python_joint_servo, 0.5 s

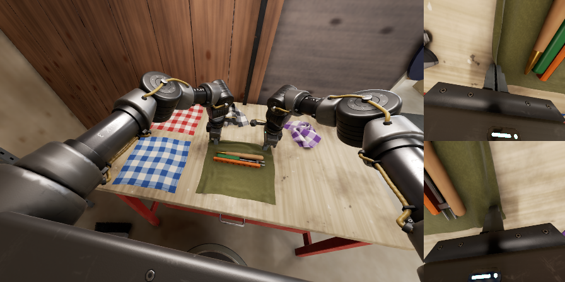R joints 86 6 -119 53 -64 14 52, 635 -151 834, 1 0 -100, 100 0 1, 0. L joints 86 -3 -119 48 -65 16 55, 628 87 833, 0 0 -100, -100 -1 0, 2. Torso joints 761. Base. Camera 125 14 1452, 63 12 -77, 18 -98 0
right.servo_j([1.510, 0.098, -2.069, 0.931, -1.117, 0.237, 0.901])
right.gripper.move(0.000)
left.servo_j([1.495, -0.046, -2.078, 0.832, -1.132, 0.274, 0.967])
left.gripper.move(0.002)
torso.move(0.761)
base.move(0.000, 0.000, 0.000)

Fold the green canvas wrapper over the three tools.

right.servo_j([1.512, 0.107, -2.062, 0.954, -1.121, 0.227, 0.912])
left.servo_j([1.493, -0.043, -2.074, 0.843, -1.133, 0.268, 0.974])
left.gripper.move(0.000)
